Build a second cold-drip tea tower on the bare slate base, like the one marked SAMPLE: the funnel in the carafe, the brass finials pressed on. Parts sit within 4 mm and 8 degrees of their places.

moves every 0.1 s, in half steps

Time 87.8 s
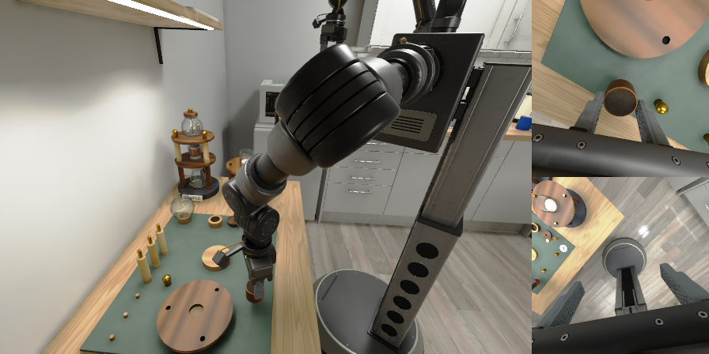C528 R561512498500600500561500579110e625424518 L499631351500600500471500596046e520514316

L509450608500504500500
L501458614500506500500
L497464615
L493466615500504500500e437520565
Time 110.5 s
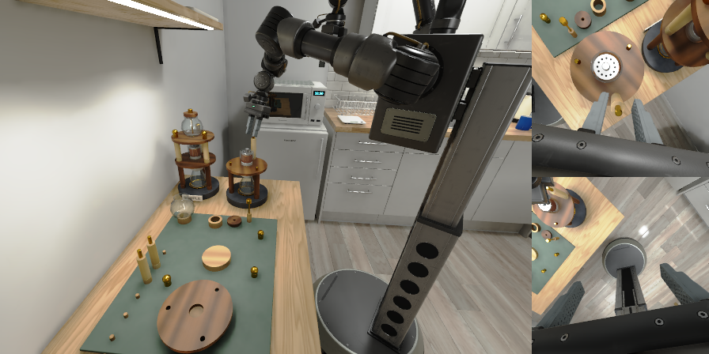C528 R561512499500600500561500579110e625424518 L486580493477595480434500575036e507488452

L416476422e454472429
L411488413e454478425
L413500411
L417510410
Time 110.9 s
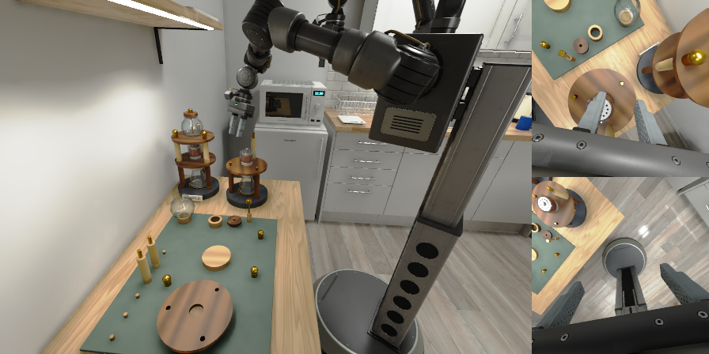C528 R560512499500600500561500579110e625424518 L472577480478595480434500575042e498484438

L421518410
L425526410
L428534407
L432540405
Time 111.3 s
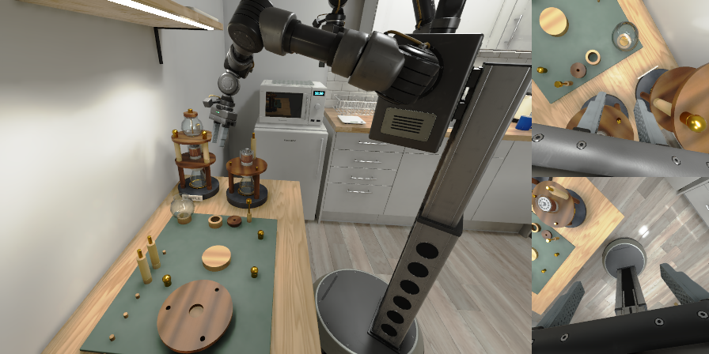C528 R561512499500600500561500579110e625424518 L455581460478595480434500575042e491487424

L440546402
L446550402e467548416
L452550401e471552414
L454552399e477552412
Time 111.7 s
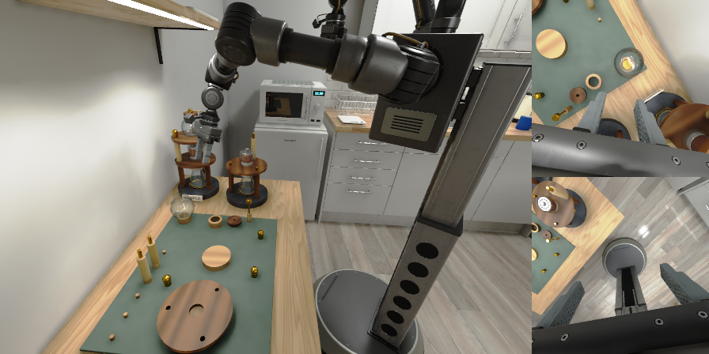C528 R561512499500600500561500579110e625424518 L444591441478595480434500575042e485495408

L454548395e483546413
L456546395e487548415
L458542395e492548418
L457540393e497546416
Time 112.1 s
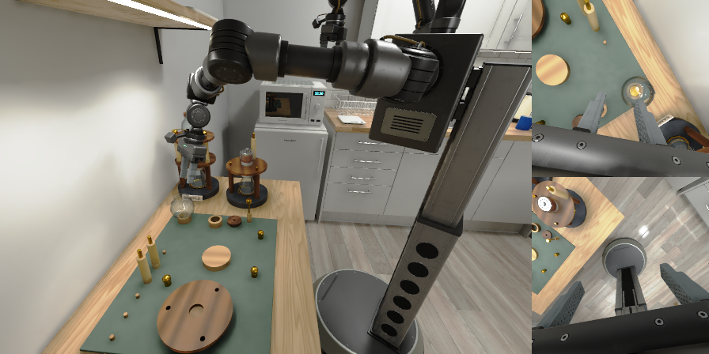C528 R560512499500600500561500579110e625424518 L437599424478595480434500575042e482504392

Re502502498 L457536391e502540424
L459536391e504540429
L461534389500498500500e507538435
L463536389e511530441
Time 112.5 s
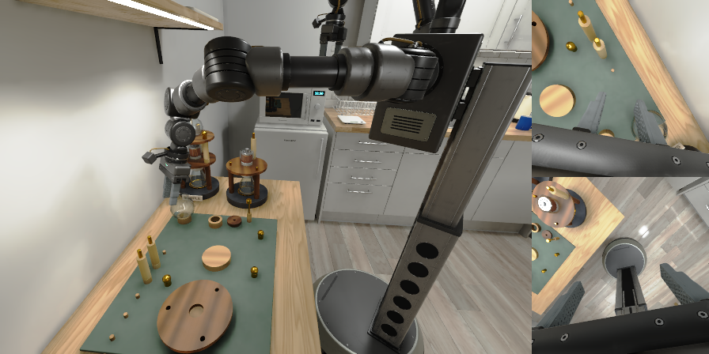C528 R560512499500600500561500579110e625424518 L428607400478596480434500575042e483511379

L465536390
L470532398
L477526418
L485520439
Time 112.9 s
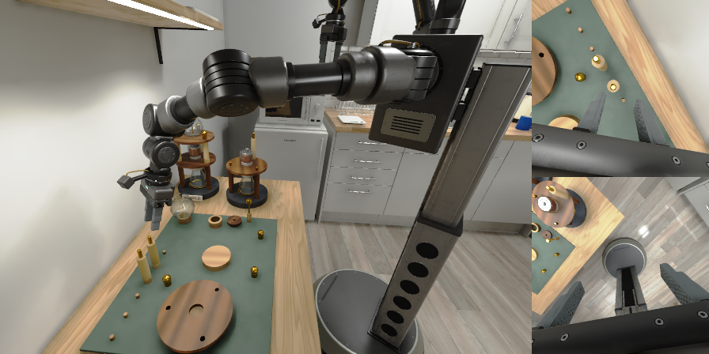C528 R560512499500600500561500579110e625424517 L422613380478596480433500574042e485516371

L492510471
hold
hold
hold
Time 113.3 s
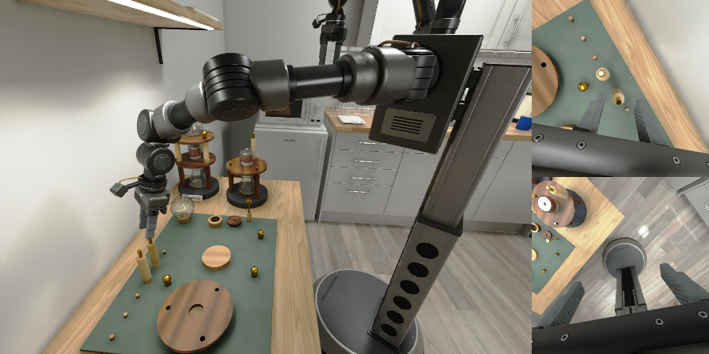C528 R560512499500600500561500579110e625424517 L421615376478596480433500574042e485517369

hold
hold
L502518500
L502536500
L502556500
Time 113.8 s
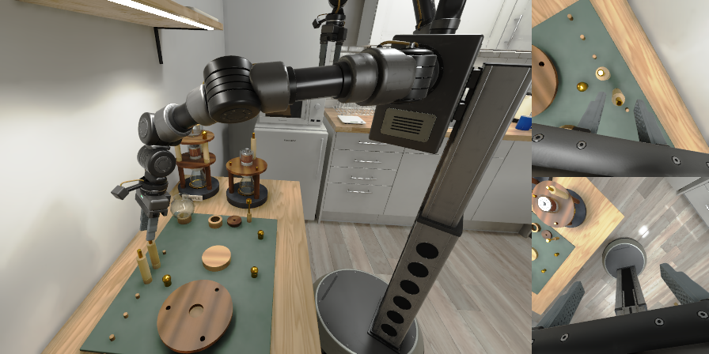C528 R561512499500600500561500579110e625424517 L421618376478596480433500574042e485519370

L500562502
L502560502
L502546500
L500532500
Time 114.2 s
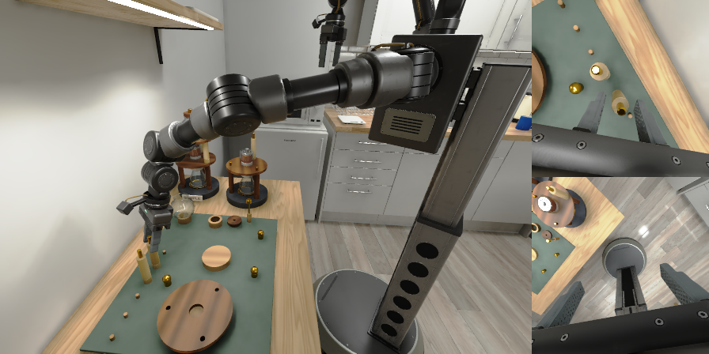C528 R560512499500600500561500579110e625424517 L421629377478596480433500574042e485527375

L500522500500500500473
L500514500
L500506500
hold
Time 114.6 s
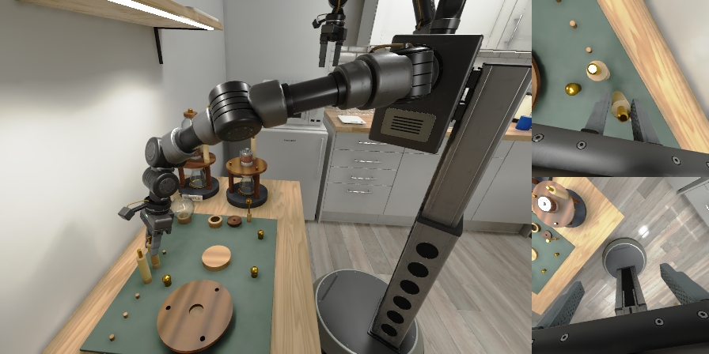C528 R560512499500600500561500579110e625424517 L421632377478596480433500574023e485530376

hold
hold
L500496500
L500480500
L502458502500500500490
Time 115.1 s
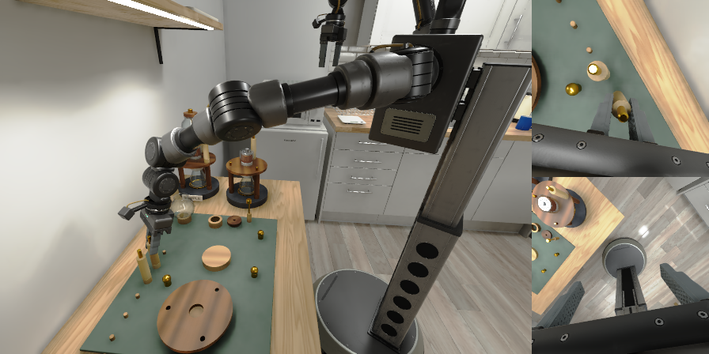C528 R560512499500600500561500579110e625424517 L421631377478596480433500574022e485529376

L507436509500502502500
L514426521500506500500
L523422538500514500500e501436466
L532424554500520498500e504436472
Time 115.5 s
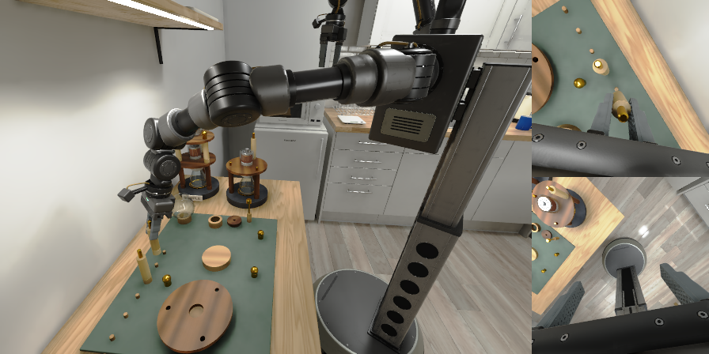C528 R561512499500600500561500579110e625424517 L423618380477595481436500577022e485519369

L541428567500524500500
L546436577500528498500
L549442586500530500500
L551450590500530498500
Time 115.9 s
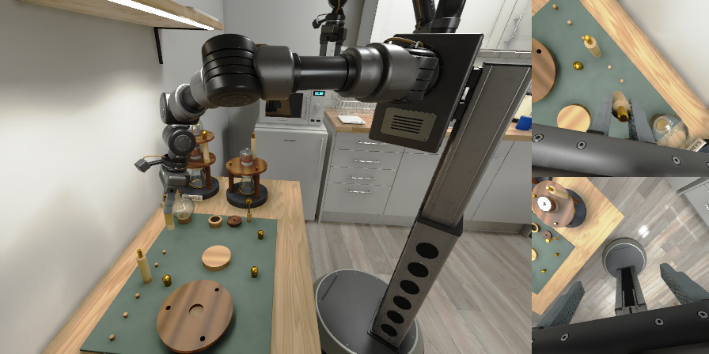C528 R560512499500600500561500579110e625424518 L431605394474595485451500587022e486509365

L554458594500528500500
L556464594500528498500e494472529
L558470596500530500500e493476535
L558472594500530498500e493478539
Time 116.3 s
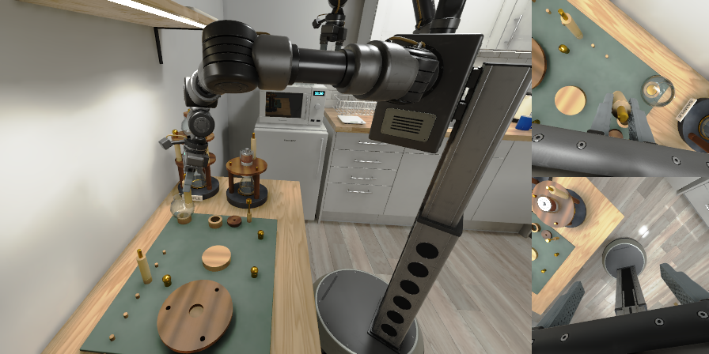C528 R560512499500600500561500579110e625424517 L442598412471595491468500595022e485504370

L560476594500530500500e492484547
L562478593500528498500e492484553
L566478593500528500500e494480553
L567476591500528500500
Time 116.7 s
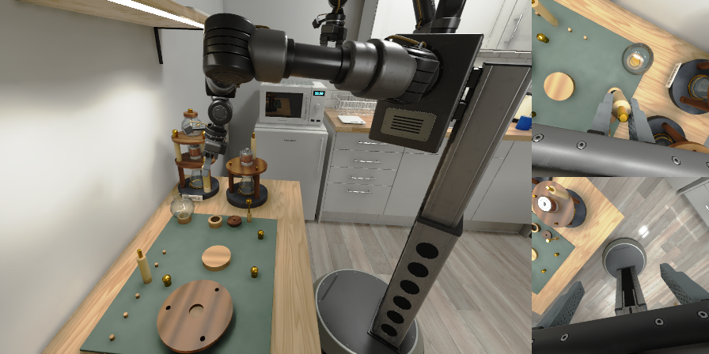C528 R560512499500600500561500579110e625424517 L453593430470595496487500599022e483501379

L571474587500530500500
L575470582500530498500
L579470580500530498500
L580472576500528500500e505464566
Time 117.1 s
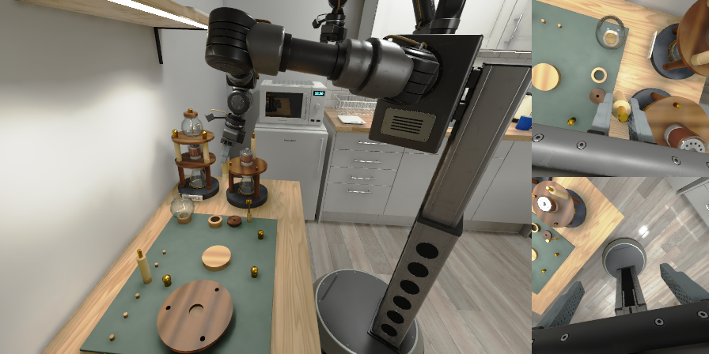C528 R561512499500600500561500579110e625424517 L467588446470595502507500600022e483497390

L584474574500530500500e510454571
L588478569500528500500e512458571
L590486567500526498500e514474575
L587492561500520498500
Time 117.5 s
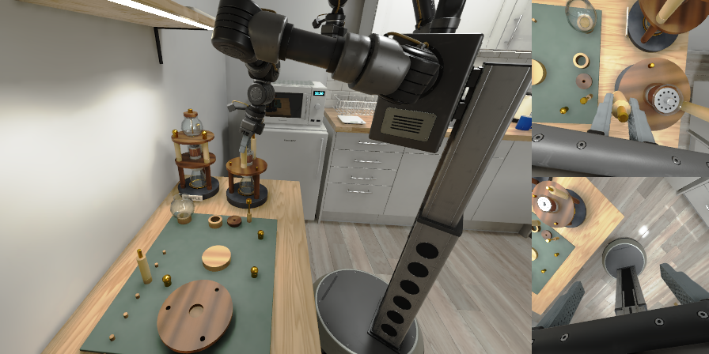C528 R561512499500600500561500579110e625424518 L484584460471595507525500597022e485490404

L570498549500514498500
L551502532
L527504516
hold
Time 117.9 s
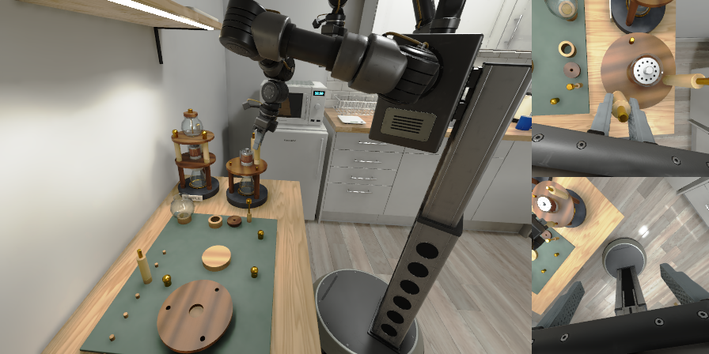C528 R561512499500600500561500579110e625424518 L494584467472596509531500595022e487490415

hold
hold
L498510500
L496520500
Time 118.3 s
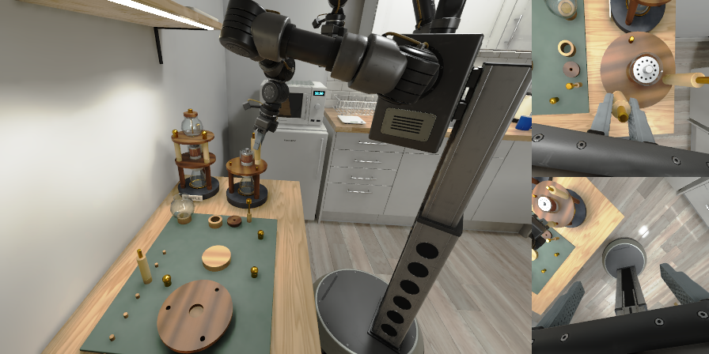C528 R560512499500600500561500579110e625424518 L494584467472596509531500595022e487490415

L498524500
L498520500
L500516500
L500516498
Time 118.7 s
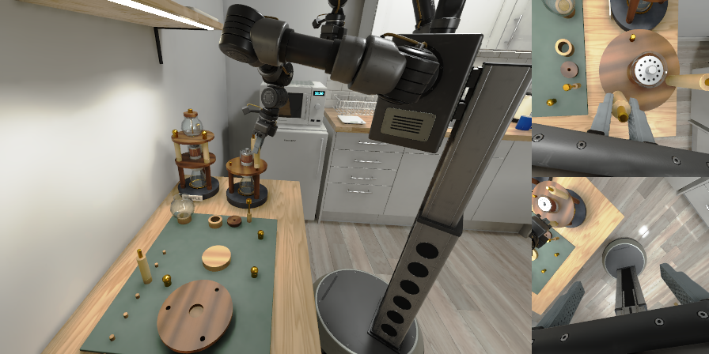C528 R560512499500600500561500579110e625424518 L494589467472596509531500595022e487493415

L502518498
L500520500
L500514500
L500506500
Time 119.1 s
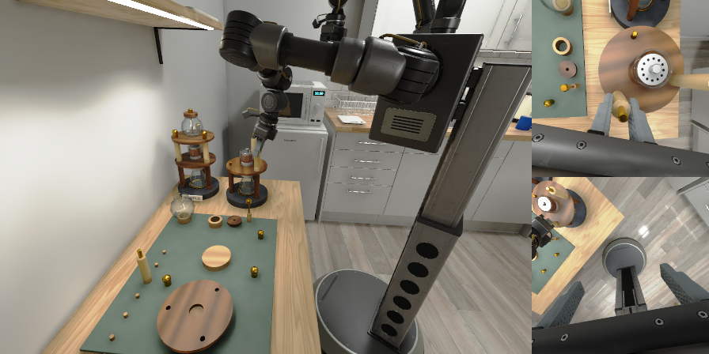C528 R561512499500600500561500579110e625424518 L494592467472596509531500595022e486496416

hold
hold
hold
L500502500500500500500
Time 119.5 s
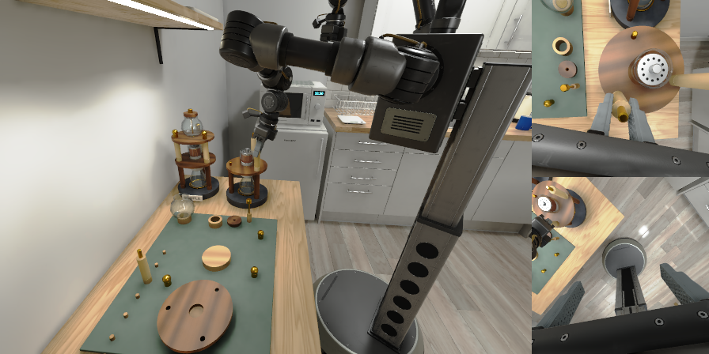C528 R561512499500600500561500579110e625424518 L494592467472596509531500595022e486496416

hold
hold
L500502500500500500513
L500500500
hold
